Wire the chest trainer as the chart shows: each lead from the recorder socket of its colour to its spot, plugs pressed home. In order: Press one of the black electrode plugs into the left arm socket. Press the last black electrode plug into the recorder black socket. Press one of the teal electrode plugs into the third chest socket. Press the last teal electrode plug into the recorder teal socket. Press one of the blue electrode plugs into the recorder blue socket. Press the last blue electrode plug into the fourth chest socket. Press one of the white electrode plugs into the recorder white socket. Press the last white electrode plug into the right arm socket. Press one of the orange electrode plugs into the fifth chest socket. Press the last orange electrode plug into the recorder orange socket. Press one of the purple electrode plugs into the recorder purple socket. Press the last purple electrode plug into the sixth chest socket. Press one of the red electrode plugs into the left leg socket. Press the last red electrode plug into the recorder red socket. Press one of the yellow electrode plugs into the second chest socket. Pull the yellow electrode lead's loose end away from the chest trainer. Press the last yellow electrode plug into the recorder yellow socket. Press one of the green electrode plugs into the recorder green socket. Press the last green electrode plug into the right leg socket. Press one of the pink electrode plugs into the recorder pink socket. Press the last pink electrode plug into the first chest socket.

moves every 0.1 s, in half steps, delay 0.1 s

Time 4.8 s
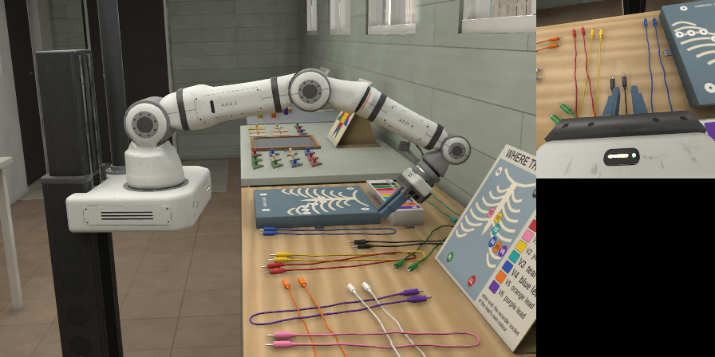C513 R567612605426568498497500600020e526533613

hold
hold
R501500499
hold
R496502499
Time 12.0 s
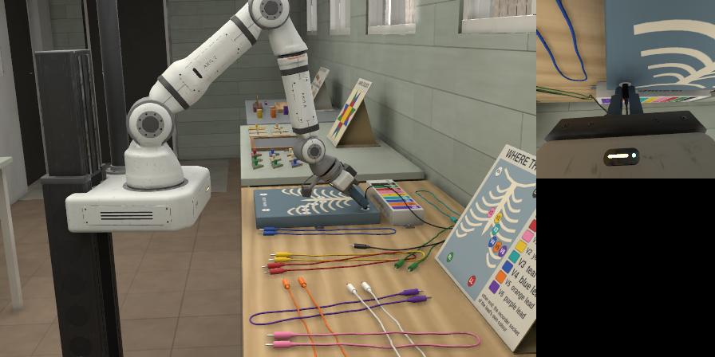C513 R565617650566572521469500595011e502483634

R499504499
R499500499499500504510
R499498499500500503509
hold
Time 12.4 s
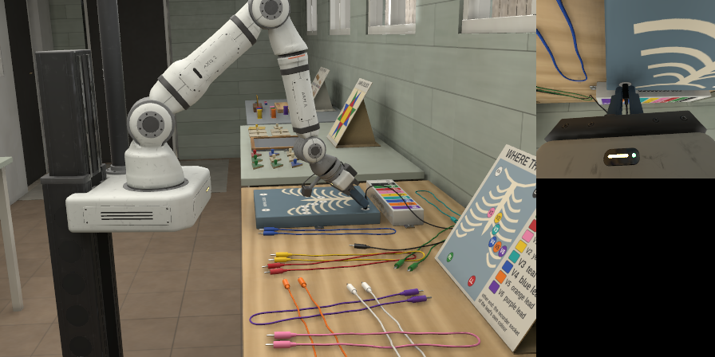C513 R565617650565573521469500595016e502483633

R499498499
R496496499
R481480494
R465460488
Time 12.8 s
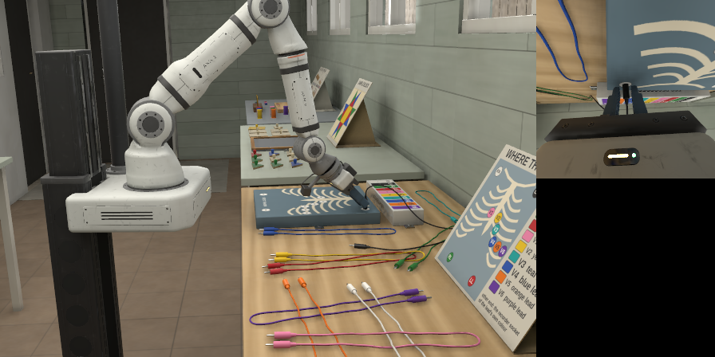C513 R564615650565573521469500595020e500481633

R449438485499500499500
R446422479499502499500
R467412471496506502500
R496414459495512509500
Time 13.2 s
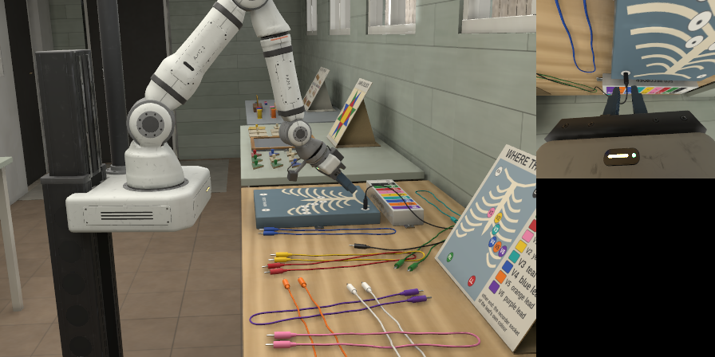C513 R555600645565573519471501596020e486468630

R515442447490518523500
R520474435489522536500
R520498429489524546500
R520506427490526550500
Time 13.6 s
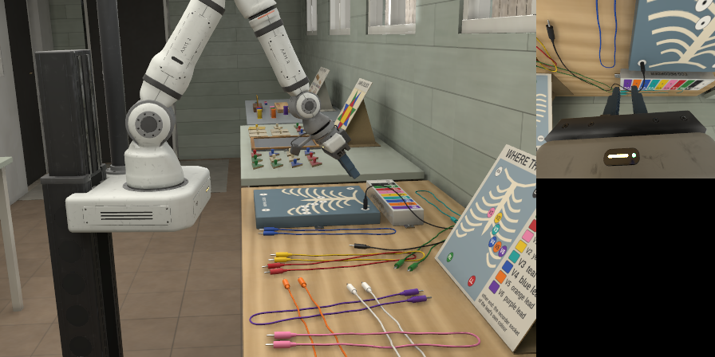C513 R558592633549587505485503599020e478463625

R517508430495528551500
R517506430498528554500
R514508433499526555500
R513506434502526555500
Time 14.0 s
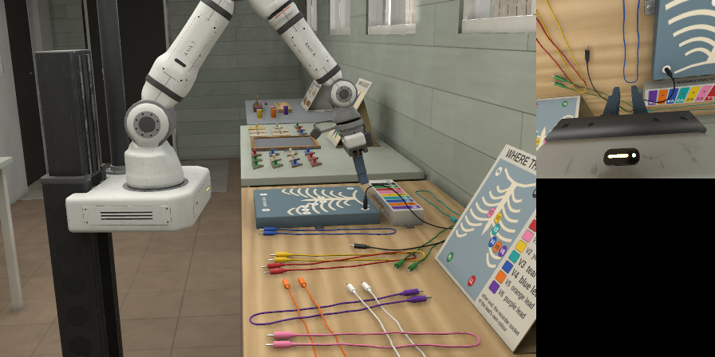C513 R561594619514599497503503600020e487468621

R512506436503526554500
R513504437506526553500
R515506438510526555500
R515510438512524556500
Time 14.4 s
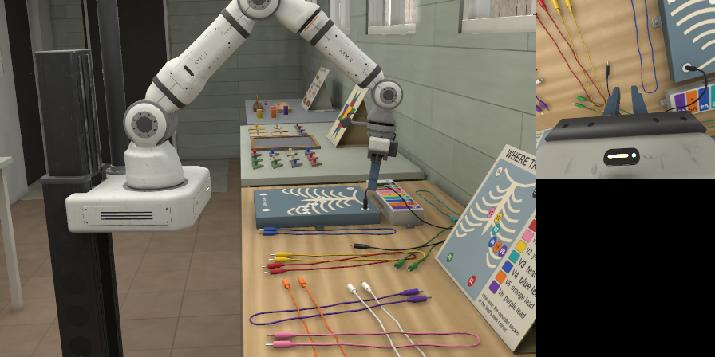C513 R564595606476597503520502598020e502483612

R515522438515522556500
R513536440519520554500
R508560449518516546500
R503580460515512535500
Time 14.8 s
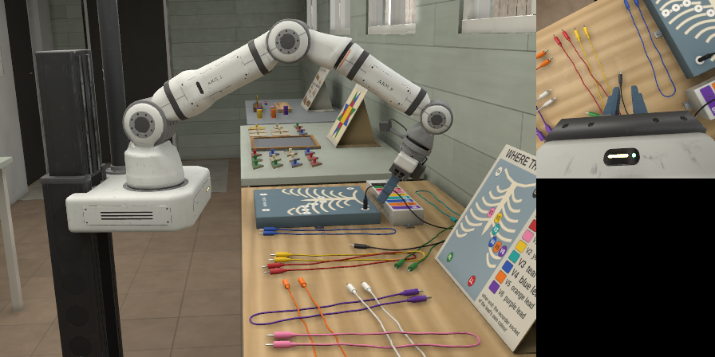C513 R567602593445581519534501594020e518511600

R497580479508506521500
R497564492505502510500
R496534499
R497514500
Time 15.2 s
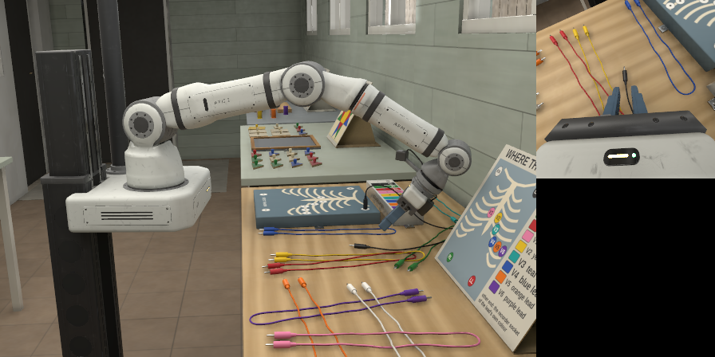C513 R566615591437574525536500593020e522528597

hold
hold
R483510507
R464522514
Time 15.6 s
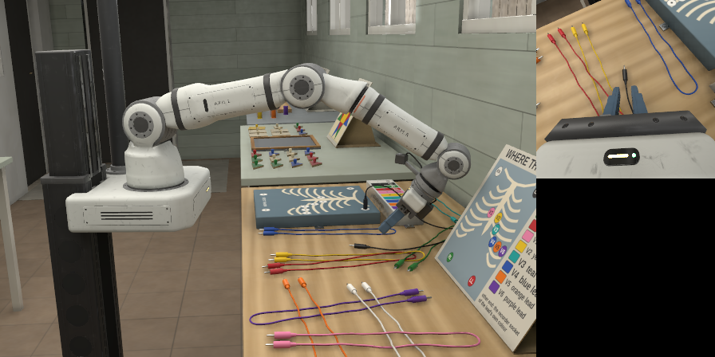C513 R565616591438574525536500593020e522527597

R449532519500498500500
R447536517
R460538515
R475538510
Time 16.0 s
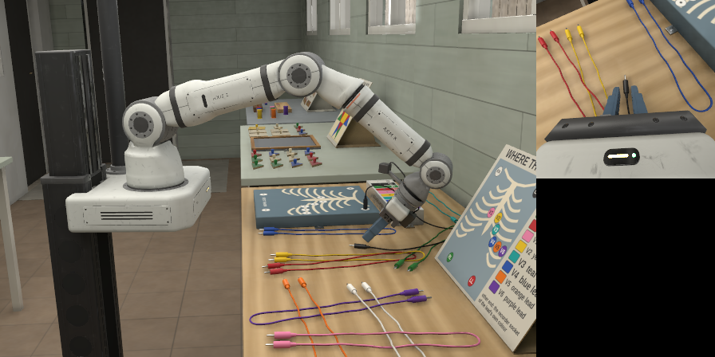C513 R556623595437574524535500594020e521521598

R488528505
R497518500
R500508500
hold
